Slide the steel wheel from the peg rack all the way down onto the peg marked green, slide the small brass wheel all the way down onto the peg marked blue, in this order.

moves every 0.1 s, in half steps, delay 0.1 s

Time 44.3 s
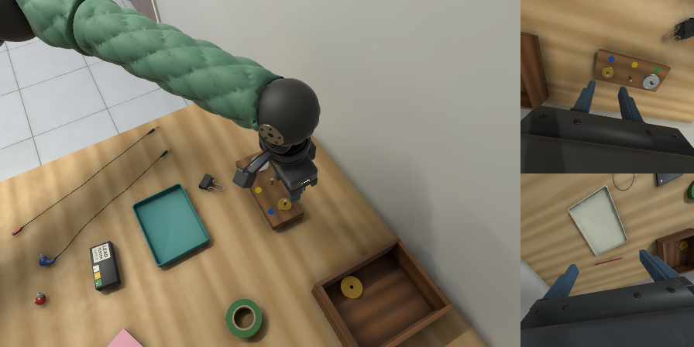C559 R538605201500600500466500594110e472567093 L511644327508600504455500589042e393585381

hold
hold
hold
hold
hold
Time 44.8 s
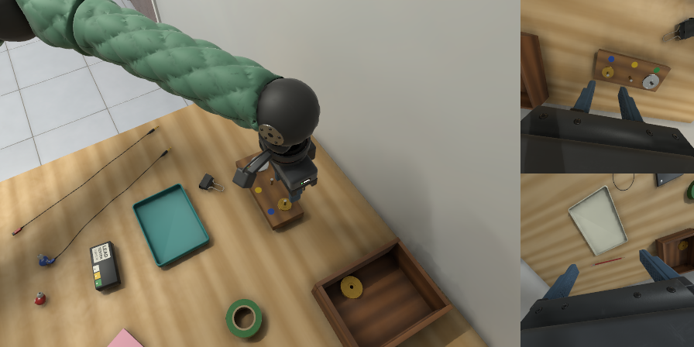C559 R538605201500600500466500594110e472567093 L511644327508600504455500589042e393585381

hold
hold
hold
hold
hold
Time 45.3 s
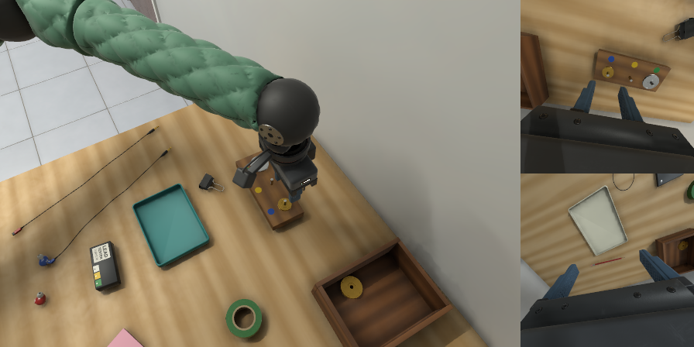C559 R538605201500600500466500594110e472567093 L511644327508600504455500589042e393585381

done
